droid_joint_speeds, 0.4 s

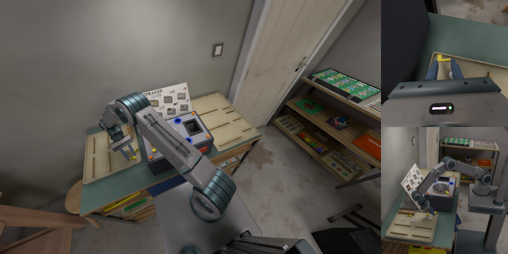R joints -26 59 10 76 2 80 15, 461 292 907, -57 -16 -81, -29 96 2, 31. Torso joints 593. Base. Camera -6 118 1600, 58 -27 -77, -42 -91 0

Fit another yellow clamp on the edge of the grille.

[0.21, -0.59, 0.16, 0.44, -0.11, -0.14, -0.55, 1.00, 0.000, 0.000, 0.000, 0.000]
